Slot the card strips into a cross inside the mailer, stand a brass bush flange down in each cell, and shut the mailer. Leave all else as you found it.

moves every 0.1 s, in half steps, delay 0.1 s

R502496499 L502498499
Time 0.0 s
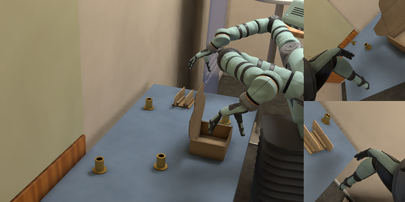C524 R570672738500600500402500519081t513490603i518589604m503589605e664613754 L566650529500600500598500481081t513510603i518411604m503410605e576610591

B496500506
B486501521
R506494494 B475501538
B468501549
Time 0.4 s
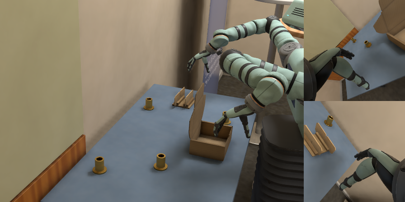C524 R568673733501600499401501515081t513490603i518589604m503589605e663613753 L573650525501600499599499485081t513510603i518411604m503410605e580610588

B466501551
B470501543
B481501528
L489500504
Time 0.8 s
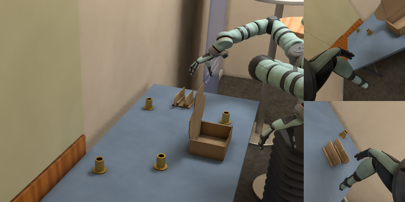C524 R570671713500600500400500501081t513490603i518589604m503589605e657613747 L604649508499600500600501499081t513510603i518411604m503411605e598609572

hold
hold
hold
hold
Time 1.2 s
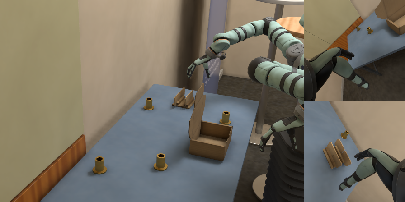C524 R566673713501600500400501500081t513490603i518589604m503589605e655613746 L602650508501600500600499500081t513510603i518411604m503410605e601610571

hold
hold
hold
hold
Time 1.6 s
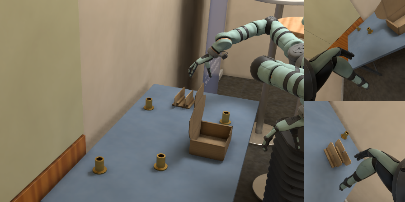C524 R568672713500600500400500500081t513490603i518589604m503589605e656613746 L604649507500600500600500500081t513510603i518411604m503411605e601610570

hold
hold
L508496493499500498500
L508494486497498495500
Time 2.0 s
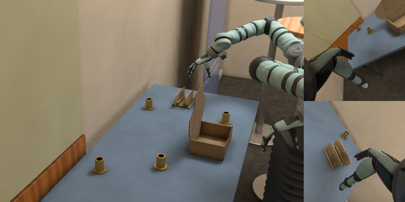C524 R568672713500600500400500500081t513490603i518589604m503589605e656613746 L603650508500600500600500500081t513510603i518411604m503411605e601610570

L508492477491496489500
L511488466487496484500
L516482459484494479500e489538481
L521476452480490472500e489546476
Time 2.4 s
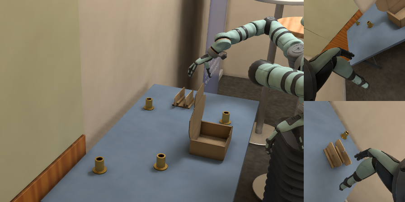C524 R568672713500600500400500500081t513490603i518589604m503589605e656613746 L605647502510599493599490503081t513510603i518411604m503410605e600612569

L524468448476488465500e489556472
L527460446471488461500e490562466
L525452447466486455500e493570463
L521442452459482447500
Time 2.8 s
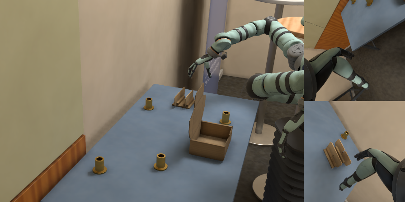C524 R568672713500600500400500500081t513490603i518589604m503589605e656613746 L611640490538589476592465516081t513510603i518411604m503410605e598623562

L516434459454480441500e502580462
L507424471448478435500e509588454
L490420487440476428500e517594452
L469424506432476423500e525600450
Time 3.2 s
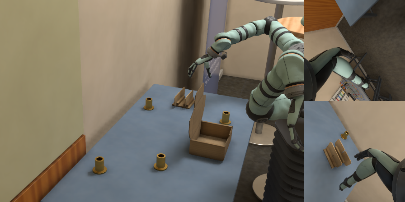C524 R568672713500600500400500500081t513490603i518589604m503589605e656613746 L615623482577549460563439548081t513510603i518411604m503410605e598639553

L449436524424478421500e534602447
L430456534416484423500e547604437
L422478529409500431500e566602417
L424500508410526445500
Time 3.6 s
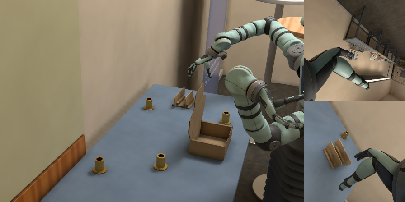C524 R567672713500600500400500500081t513490603i518589604m503589605e656613746 L602608488590475465521456587081t513510603i518411604m503410605e605660541

L431512488424554458500
L436518483444574465500
L428522501457586460500
L409532537454592441500
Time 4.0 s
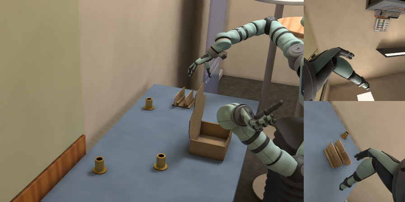C524 R568672713500600500400500500081t513490603i518589604m503589605e656613746 L585610486559431458553494585081t513510603i518411604m503410605e626676518

L401540578436584426500e608474399
L412538606417562425500e585464423
L427538616404542434500e558460445
L439552616396530441500e542460456
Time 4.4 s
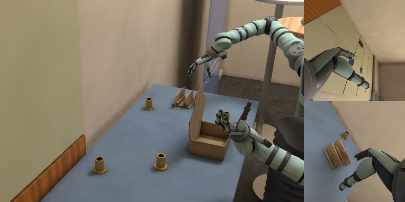C524 R568672713500600500400500500081t513490603i518589604m503589605e656613746 L562618506495401489586490550081t513510603i518411604m503410605e647673498

L446578608392522441500e535460464
L456606589389518440500e530458467
L469632559391512439500e528450468
L484646520390504438500e527438467
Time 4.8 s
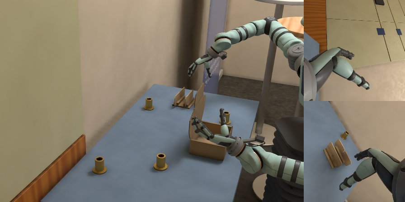C524 R568672713500600500400500500081t513490603i518589604m503589605e656613746 L549639529459434563588488545081t513510603i518411604m503410605e655665491

L505636476384500439500e530412463
L527602442382500449500
L539548430391502464500e527378474
L544508439406506475500e526384485
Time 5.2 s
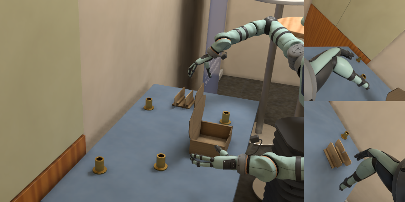C524 R568672713500600500400500500081t513490603i518589604m503589605e656613746 L551668523448522583584496554081t513510603i518411604m503410605e662647483

L543488453420510480500e515386498
L540480464429514483500e511392508
L539478471436514483500
L537480477445514483500
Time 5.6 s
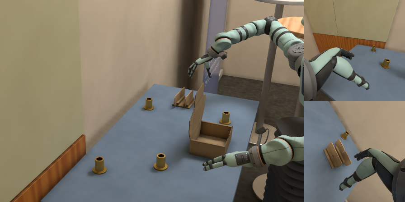C524 R568672713500600500400500500081t513490603i518589604m503589605e656613746 L560669511461572558589513544081t513510603i518411604m503410605e667622482

L535482481452514483500
L531484483457514485500
L527486487464512485500e500454521
L522488490472508486500
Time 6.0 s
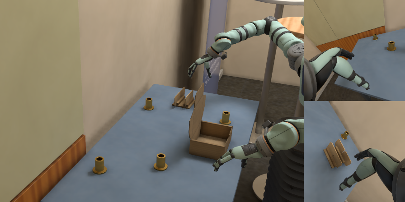C524 R568672713500600500400500500081t513490603i518589604m503589605e656613746 L567666506475592531594515530081t513510603i518411604m503410605e668605487

L518488492478506489500
L513490495485506494500
L510494497492504498500
hold
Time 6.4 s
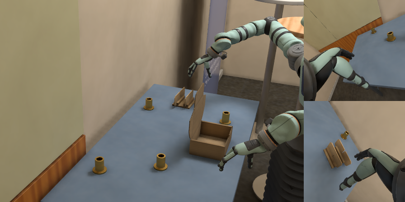C524 R568672713500600500400500500081t513490603i518589604m503589605e656613746 L571665504483597518596513523081t513510603i518411604m503410605e668598490

hold
hold
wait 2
L505494502
L507494501
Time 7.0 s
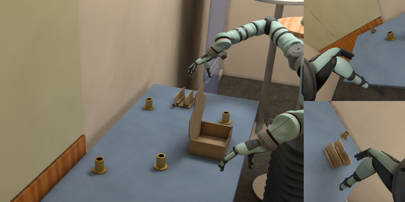C524 R568672713500600500400500500081t513490603i518589604m503589605e656613746 L571665504483597517596513523081t513510603i518411604m503410605e668597491

hold
L503496501
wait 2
R503498498497502499500
R506498494493504499500
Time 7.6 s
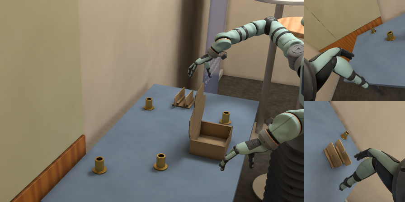C524 R568672713500600500400500500081t513490603i518589604m503589605e656613746 L571665504483597517596513523081t513510603i518411604m503410605e668596491

R508498489483508498500
R510498481472516495500
R513496474463522491500
R517494468453528490500
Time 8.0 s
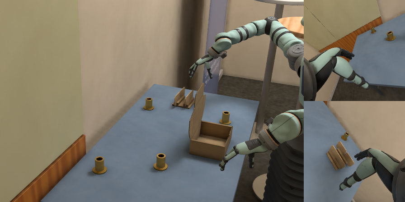C524 R569672710502599487400503507081t513490603i518589604m503589605e657613746 L571665504483597517596513523081t513510603i518411604m503410605e668596491

R515488462443534488500
R514480460436540483500
R510472460429548480500
R505464463420554476500
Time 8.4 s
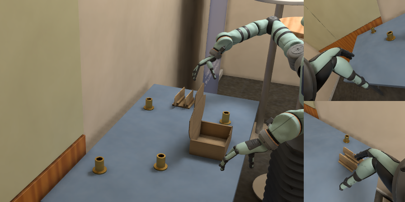C524 R572669700503585447406521528081t513490603i518589604m503590605e659613747 L571665504483597517596513523081t513510603i518411604m503410605e668596491

R499454469414560472500
R491446480409566468500
R484442493403572462500
R480442509399576458500
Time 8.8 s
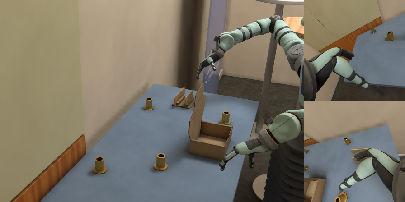C524 R570659692482538409432562539081t513490603i518589604m503590605e663611747 L571665504483597517596513523081t513510603i518411604m503410605e668596491

R475444525395578455500
R472450541393580452500
R473460554392582450500
R477476565391582448500
